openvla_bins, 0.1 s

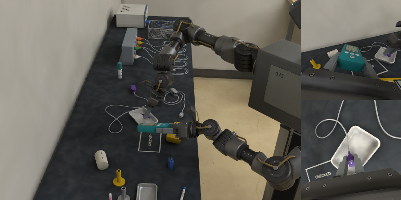R -20 75 1832, -40 82 41, 20 -36 91, 19. L 47 118 1578, -94 -1 33, 33 -17 93, 65. Camera 1075, 2 -85 -53

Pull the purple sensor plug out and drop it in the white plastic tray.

128 128 128 128 128 128 88 128 128 128 128 128 128 127
